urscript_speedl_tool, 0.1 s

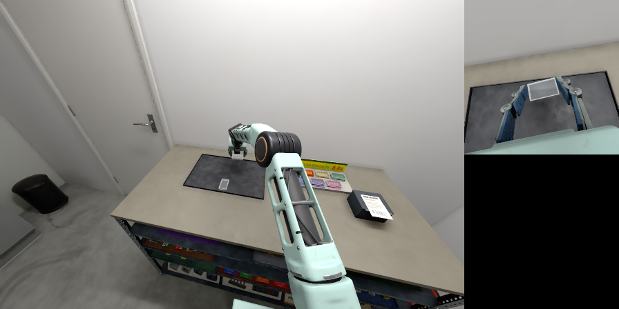R 36 585 790, 4 84 53, 100 0 -8, 71. Base. Camera 665, 0 60 80, 100 0 0

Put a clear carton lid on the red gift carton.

speedl(in_tool([-0.033, 0.275, -0.036, -0.02, 0.02, 0.03]), a=5)
rq_move(128)
set_base([0.000, 0.000, 0.00])
